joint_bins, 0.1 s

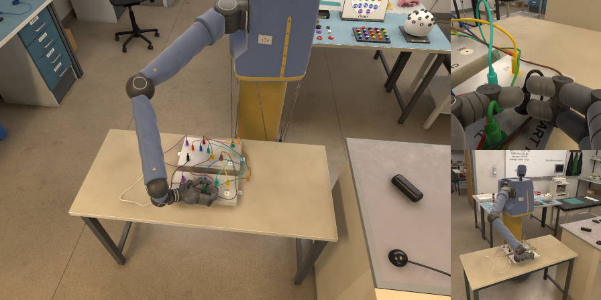R joints 76 44 -109 64 -67 73 83, 737 -292 64, -39 86 -34, 91 41 0, 2, tips 0 -14 160, 15 9 160, -15 12 163. Torso joints 730. Base. Camera 1490 -229 1249, -64 -1 -77, -1 100 0

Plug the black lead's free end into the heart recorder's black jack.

128 128 128 127 128 128 128 0 128 128 128 128 128 128 128 128 128 128 128 128 128
